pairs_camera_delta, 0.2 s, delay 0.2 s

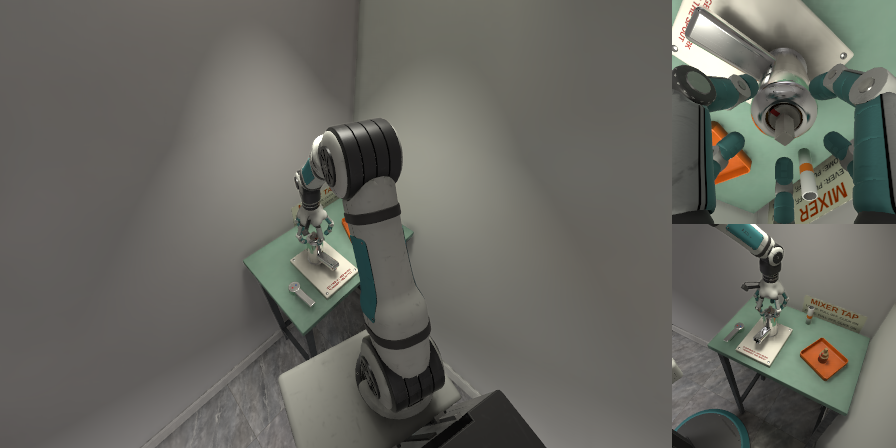R -84 37 920, 0 68 73, -47 -65 60, 75, tips 0 -46 147, 43 -14 146, 27 37 147, -27 37 147, -43 -14 147. Base. Head -26 47. Camera 887, 0 -68 -74

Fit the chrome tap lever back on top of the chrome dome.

position x=-18 y=-11 z=-57 rotation rx=+0.1 ry=-4.5 rz=-4.9 grip=-1 thumb thumb_x=+0 thumb_y=+0 thumb_z=+0 index index_x=+0 index_y=+0 index_z=+0 middle middle_x=+0 middle_y=+0 middle_z=+0 ring ring_x=+0 ring_y=+0 ring_z=+0 little little_x=+0 little_y=+0 little_z=+0 | base forward=+0 left=+0 turn_left=+0.0
